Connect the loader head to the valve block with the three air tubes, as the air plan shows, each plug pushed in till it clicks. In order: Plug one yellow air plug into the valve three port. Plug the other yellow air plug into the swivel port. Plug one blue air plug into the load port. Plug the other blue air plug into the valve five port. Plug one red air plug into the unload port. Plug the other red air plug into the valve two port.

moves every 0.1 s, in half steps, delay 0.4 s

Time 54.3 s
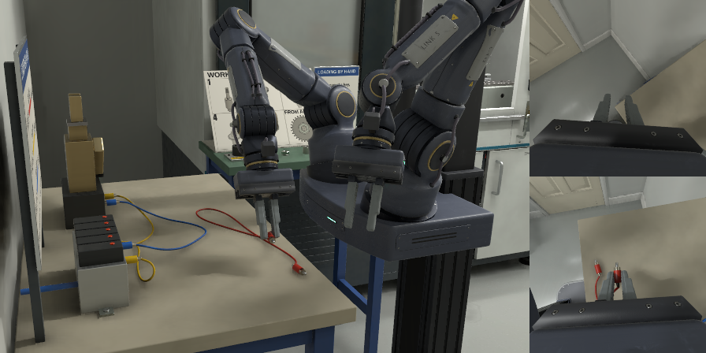C517 R503602512512587452403499475012e481509605 L540582471483587453406500533025e605481523

R422498588500536500500 L500498503
R422498588501536502500 L496502511500494500500
R421498587501536502500 L491506520500488500500
R421498587500536500500 L482512535500478500500
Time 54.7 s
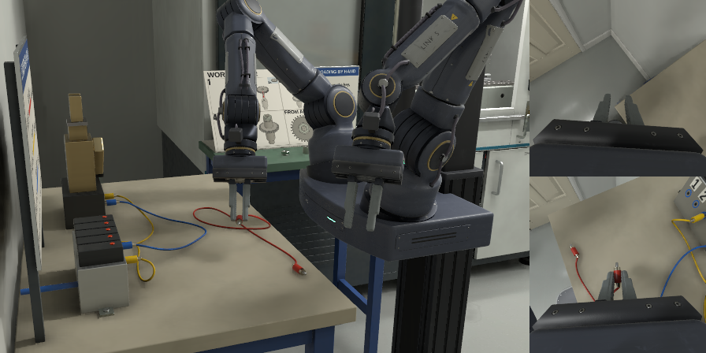C517 R488601527501586450400500497012e484501619 L540582471483587453406500533025e605481523

R422498588500536500500 L476516547500472500500
R422498588500534500500 L469520558500466500500
R422498588500534500500 L468524562500462500500
R424498587500534500500 L466524563500460500500
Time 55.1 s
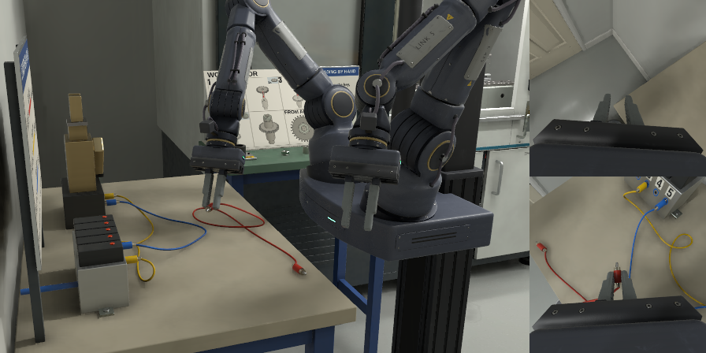C517 R470601547487586452403499526012e489495630 L539583472485587452404500529025e603481521

R423496590500536500500 L467526565500460500500
R423496590501536502500e505500532 L467526567500460500500
R423498590501536502500 L467526565500460500500
R422498591500536500500 L467532565501458502500
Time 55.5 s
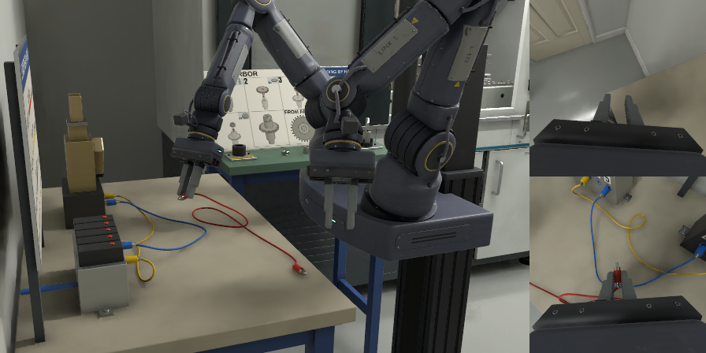C517 R453601564476586456413500549013e491494640 L533587483497587450400500506025e590481511

R422498588500536500500 L469540561501460502500
R419504581500538500500 L474548551500464500500
R416516568501538502500 L481554541500468500500
R417528543501534502500 L489550524501478502500
